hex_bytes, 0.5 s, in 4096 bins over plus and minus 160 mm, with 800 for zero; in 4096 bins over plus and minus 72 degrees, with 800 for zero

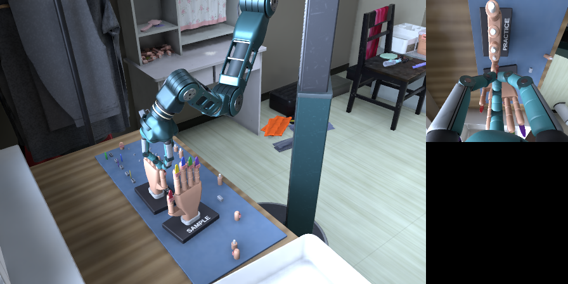R -162 610 863, 0 100 0, 100 0 10, 0, tips 0 -9 152, 7 4 152, -5 3 152. Base. Camera 783, -2 53 85, 100 4 0

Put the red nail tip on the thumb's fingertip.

8157FE884800800800FFE80D8357E57D57D77D48367E57D8800800800
